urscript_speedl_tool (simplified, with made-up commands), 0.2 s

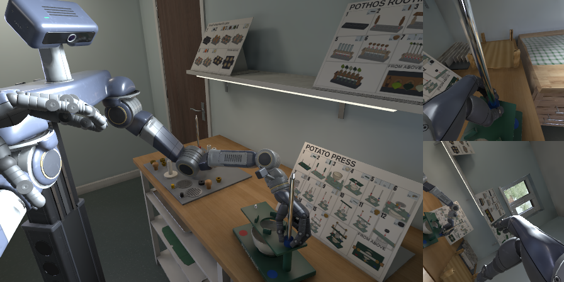R -195 136 309, 70 71 11, 49 -58 66, 96, tips 15 -12 123, 21 106 124, 4 106 125, -13 107 122, -28 104 102. L 187 544 593, -27 89 -38, -81 0 58, 17, tips 21 -32 124, 23 -63 125, 4 -65 123, -10 -41 57, -22 -41 51. Base. Camera 675, -2 37 93, 100 6 0

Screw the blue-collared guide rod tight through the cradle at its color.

right: speedl(in_tool([0.000, 0.000, 0.000, 0.00, 0.00, 0.00]), a=5)
right: rq_move(0)
right: set_thumb([0.000, 0.000, 0.000])
right: set_index([0.000, 0.000, 0.000])
right: set_middle([0.000, 0.000, 0.000])
right: set_ring([0.000, 0.000, 0.000])
right: set_little([0.000, 0.000, 0.000])
left: speedl(in_tool([0.001, 0.001, 0.000, 0.00, 0.00, 0.00]), a=5)
left: rq_move(200)
left: set_thumb([0.004, 0.027, 0.002])
left: set_index([0.001, -0.021, 0.001])
left: set_middle([0.001, -0.021, 0.002])
left: set_ring([0.000, 0.000, 0.000])
left: set_little([0.000, 0.000, 0.000])
set_base([0.000, 0.000, 0.00])
